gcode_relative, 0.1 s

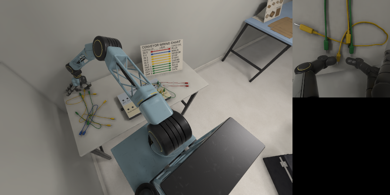R 893 226 27, 3 17 -98, 20 96 17, 24, tips 0 -25 158, 30 124 157, 0 23 160, -30 124 158. Base. Head -37 58. Camera -5 162 970, 43 -32 -85, -60 -80 0

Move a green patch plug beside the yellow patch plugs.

G91 G1 X0.4 Y-0.1 Z0.9 A0.0 B0.0 C0.0 S24.3
